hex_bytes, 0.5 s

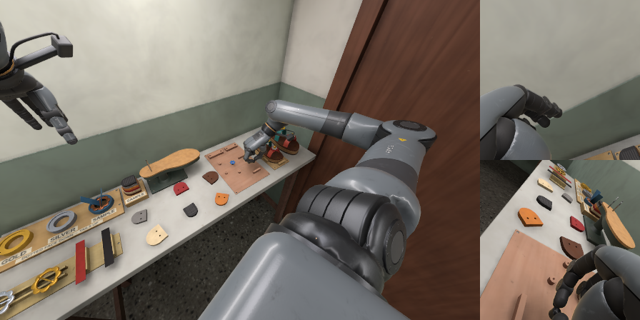R 55 500 513, -7 100 -2, -93 -7 -35, 0, tips 17 34 108, 25 55 109, 6 44 65, -13 41 58. L -393 202 311, 0 100 0, 77 0 -64, 96, tips 17 13 122, 29 -106 123, 6 -107 125, -18 -107 121. Camera 542, 0 69 72, 100 0 0

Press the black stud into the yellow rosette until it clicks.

5764A94F7800800800FF5800800800800800800800800800800800800800800800800800800000800800800800800800800800800800800800
